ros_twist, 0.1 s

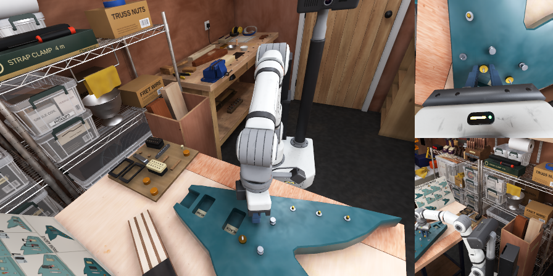R 567 3 62, 1 -1 -100, 96 29 1, 25. Base. Camera 877 42 561, -72 -32 -61, -31 94 -13

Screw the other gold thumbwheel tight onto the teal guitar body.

twist: {linear: {x: 0.001, y: 0.001, z: 0.004}, angular: {x: 0.01, y: -0.01, z: 2.15}}
gripper: {position: 0.025}
cmd_vel: {linear: {x: 0.000, y: 0.000}, angular: {z: 0.00}}
